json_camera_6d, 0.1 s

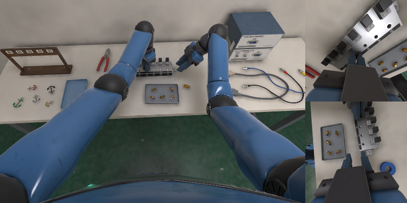R 136 -175 819, -57 44 70, -4 -86 51, 30. L -32 -176 864, 0 51 86, 63 67 -40, 8. Camera 705, 0 -50 -86
{"right": {"position": [0.136, -0.175, 0.819], "rotation": [-0.822, -0.257, -0.509, -0.045, -0.860, 0.508], "gripper": 0.030}, "left": {"position": [-0.032, -0.176, 0.864], "rotation": [0.780, -0.540, 0.315, 0.625, 0.673, -0.395], "gripper": 0.008}}

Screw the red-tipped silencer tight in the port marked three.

{"right": {"position": [0.136, -0.175, 0.819], "rotation": [-0.822, -0.258, -0.509, -0.045, -0.860, 0.508], "gripper": 0.030}, "left": {"position": [-0.031, -0.176, 0.864], "rotation": [0.974, -0.197, 0.115, 0.228, 0.839, -0.493], "gripper": 0.000}}
